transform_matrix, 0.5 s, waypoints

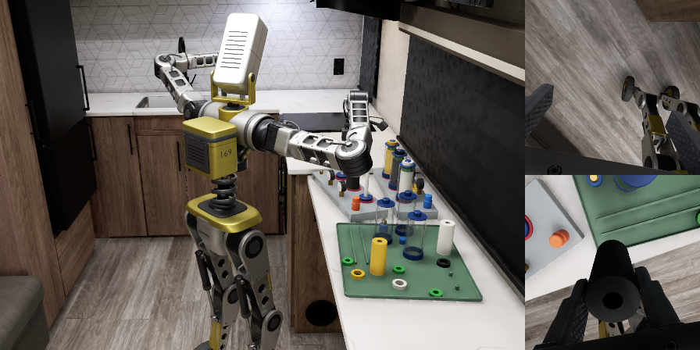R 253 -356 259, 0 0 -100, -76 -65 1, 44. L 359 395 296, 0 0 -100, 0 -100 0, 110. Base. Camera -1020 -1314 862, 62 69 -38, 74 -67 -1
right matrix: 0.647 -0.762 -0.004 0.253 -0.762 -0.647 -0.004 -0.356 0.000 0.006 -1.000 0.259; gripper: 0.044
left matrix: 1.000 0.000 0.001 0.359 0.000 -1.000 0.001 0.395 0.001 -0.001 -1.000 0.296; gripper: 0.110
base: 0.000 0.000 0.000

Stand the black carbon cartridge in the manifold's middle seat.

right matrix: 0.930 -0.368 -0.003 0.413 -0.368 -0.930 0.003 -0.237 -0.004 -0.002 -1.000 0.282; gripper: 0.034
left matrix: 1.000 0.000 0.000 0.359 0.000 -1.000 0.000 0.395 0.000 0.000 -1.000 0.295
